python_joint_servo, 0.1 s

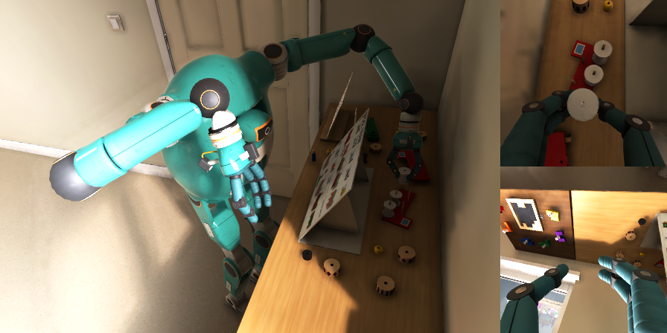R joints 89 87 -44 120 -87 98 117, 441 -299 401, 43 -6 -90, -41 88 -25, 44, tips 0 -31 146, 12 30 147, -12 30 147. L joints 81 79 -92 93 -67 42 -139, 510 317 93, 21 -36 -91, -92 -40 -5, 17, tips 0 19 145, 12 -16 147, -12 -15 146. Torso joints 474. Base. Camera 812 -636 907, -58 52 -62, 73 67 -11
right.servo_j([1.555, 1.527, -0.760, 2.098, -1.525, 1.706, 2.050])
right.gripper.move(0.044)
right.move_thumb(0.000, -0.031, 0.146)
right.move_index(0.012, 0.030, 0.147)
right.move_middle(-0.012, 0.030, 0.147)
left.servo_j([1.409, 1.386, -1.609, 1.621, -1.161, 0.740, -2.429])
left.gripper.move(0.017)
left.move_thumb(0.000, 0.019, 0.145)
left.move_index(0.012, -0.016, 0.147)
left.move_middle(-0.012, -0.015, 0.146)
torso.move(0.474)
base.move(0.000, 0.000, 0.000)

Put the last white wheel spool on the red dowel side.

left.servo_j([1.402, 1.379, -1.609, 1.615, -1.162, 0.734, -2.431])
left.gripper.move(0.002)
left.move_thumb(0.000, 0.003, 0.139)
left.move_index(0.012, -0.003, 0.142)
left.move_middle(-0.012, -0.004, 0.142)
